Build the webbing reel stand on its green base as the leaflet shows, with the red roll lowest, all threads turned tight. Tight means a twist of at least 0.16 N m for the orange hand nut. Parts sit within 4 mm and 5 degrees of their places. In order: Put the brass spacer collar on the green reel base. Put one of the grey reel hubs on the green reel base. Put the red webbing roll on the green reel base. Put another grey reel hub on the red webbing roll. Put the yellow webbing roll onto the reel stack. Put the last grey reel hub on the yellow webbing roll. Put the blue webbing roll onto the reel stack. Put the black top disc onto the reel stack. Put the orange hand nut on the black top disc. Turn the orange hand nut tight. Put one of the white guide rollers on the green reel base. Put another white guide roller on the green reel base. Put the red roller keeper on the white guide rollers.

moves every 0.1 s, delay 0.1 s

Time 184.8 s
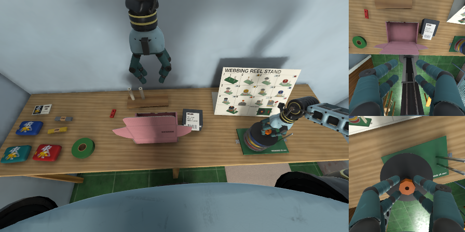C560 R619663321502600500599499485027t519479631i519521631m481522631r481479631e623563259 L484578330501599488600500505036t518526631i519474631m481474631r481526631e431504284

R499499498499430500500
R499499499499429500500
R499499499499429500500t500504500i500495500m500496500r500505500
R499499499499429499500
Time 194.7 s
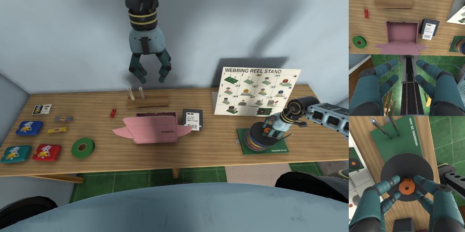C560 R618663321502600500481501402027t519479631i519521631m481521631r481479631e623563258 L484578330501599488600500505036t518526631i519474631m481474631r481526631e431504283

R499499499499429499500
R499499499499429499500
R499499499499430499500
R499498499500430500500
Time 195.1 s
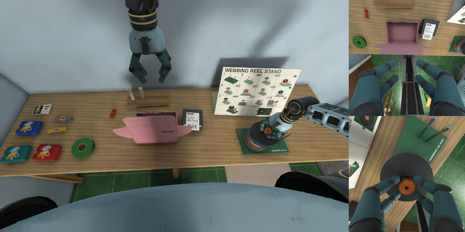C560 R618663321502600500558499418027t519479631i519521631m481521631r481479631e623563259 L484578330501599488600500505036t518526631i519474631m481474631r481526631e431504284

R499498499500429500500
R499499499500429500500e500497502
R499499499500429499500
R500499499499429499500
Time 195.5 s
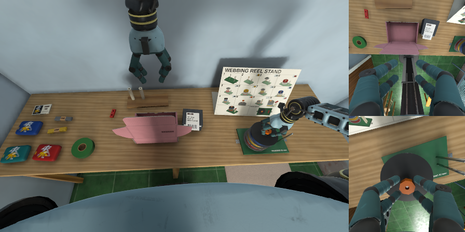C560 R618663321501600501599499485027t519479631i519521631m481521631r481479631e623563259 L484577330501599488600500505036t518526631i519474631m481474631r481526631e431504284

R500499498499429499500
R499499498499429499500
R499499498499430500500t500505500i500495500m500495500r500505500
R499499499499430500500
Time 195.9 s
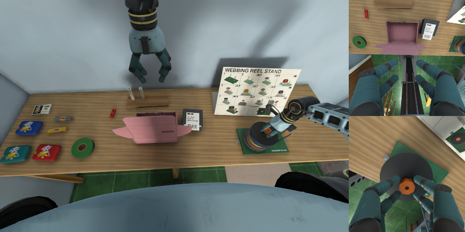C560 R619663321502600501579498561026t519479631i519521631m481521631r481479631e623562259 L484577330501599488600500505036t518526631i519474631m481474631r481526631e431504283

R499499499499432500500t500505500i500495500r500505500
R499499499500443499500t500505500i500495500m500495500r500505500
R499499499500458499500t500505500i500495500m500495500r500505500
R499499499500476500500t500505500i500495500r500505500
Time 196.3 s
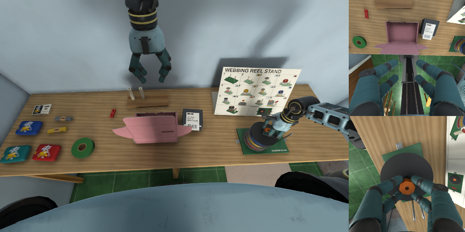C560 R619663321501600500519499598014t519486631i519516631m481515631r481484631e623562259 L484577330501599488600500505036t518526631i519474631m481474631r481526631e431504283

R499499499500488500500t500505500i500500499m500495500r500500499
Rt500505500i500501500m500495500r500499500
Rt500506500m500495500
Rt500507499m500494499
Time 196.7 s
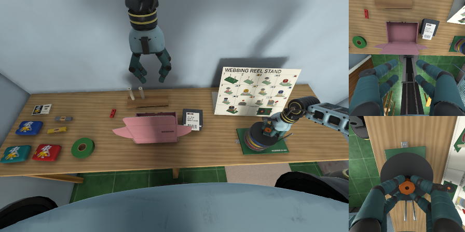C560 R619663321501600501504499600010t519489632i519515631m481513632r481485631e623562259 L484577330501599488600500505036t518526631i519474631m481474631r481526631e431504284

Rm500493499
R499500499500505500500m500492499
R499500499500513500500
R499500499500521500500t499507497i500493498m500491496r500507498
R499500499500526500500t499513494i500484494m500482491r500516494
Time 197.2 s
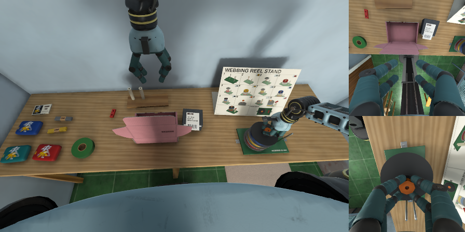C560 R619663321501600501508499600009t520491632i519516631m481512633r481484631e623562259 L484577330501599488600500505036t518526631i519474631m481474631r481526631e431504284

R499500499500528500500t499519490i500476488m500474485r500524488
R499499499501528500500t499519490i500477488m500474485r500522489
R499499499501528500500i500479489
R499498498501528500500r500519490
